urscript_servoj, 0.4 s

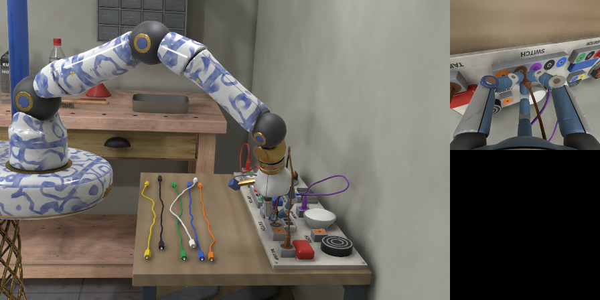R joints 10 56 -3 70 33 57 -104, 661 -16 61, 12 40 -91, 25 87 42, 6, tips 0 -11 145, 11 4 145, -10 5 146. Torso joints 530. Base. Camera 665 -1264 562, -10 96 -27, 99 13 6
servoj([0.1703, 0.9770, -0.0570, 1.2163, 0.5793, 0.9935, -1.8221])
rq_move(243)
set_thumb([0.000, -0.011, 0.145])
set_index([0.011, 0.004, 0.145])
set_middle([-0.010, 0.005, 0.146])
set_torso([0.530])
set_base([0.000, 0.000, 0.0000])

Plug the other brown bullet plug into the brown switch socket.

servoj([0.1640, 0.9980, -0.0575, 1.2015, 0.5749, 0.9848, -1.8155])
rq_move(235)
set_thumb([0.000, 0.005, 0.135])
set_index([-0.015, -0.008, 0.127])
set_middle([0.015, -0.008, 0.127])
set_base([0.000, 0.000, -0.0004])
